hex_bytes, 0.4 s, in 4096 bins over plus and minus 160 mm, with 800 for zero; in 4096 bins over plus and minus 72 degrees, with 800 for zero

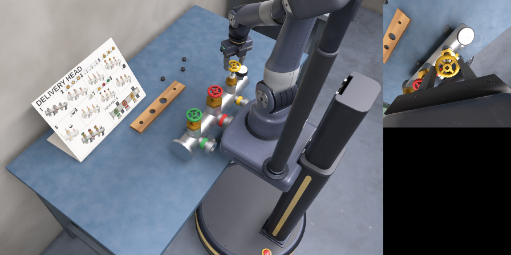R 181 979 1009, 0 100 -1, 90 0 44, 57. Base. Camera 2026, 1 81 58, 100 -2 0

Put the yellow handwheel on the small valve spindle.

801803839800800800929800800800
